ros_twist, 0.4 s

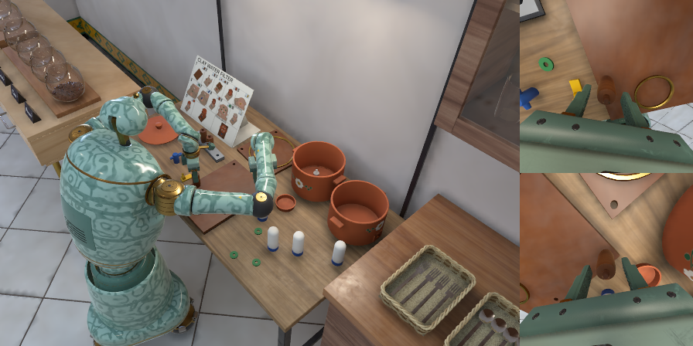R 568 -321 83, 0 0 -100, 75 -66 0, 54. L 408 -81 88, -1 0 -100, -66 -75 0, 54. Base. Camera -419 -1115 1429, 54 44 -72, 62 -78 -1

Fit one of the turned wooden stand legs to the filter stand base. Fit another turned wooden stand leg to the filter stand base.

right_twist: {linear: {x: -0.001, y: 0.002, z: 0.070}, angular: {x: 0.00, y: 0.00, z: 0.00}}
right_gripper: {position: 0.054}
left_twist: {linear: {x: 0.115, y: 0.061, z: 0.113}, angular: {x: -0.01, y: -0.01, z: 0.70}}
left_gripper: {position: 0.054}
cmd_vel: {linear: {x: 0.000, y: 0.000}, angular: {z: 0.000}}
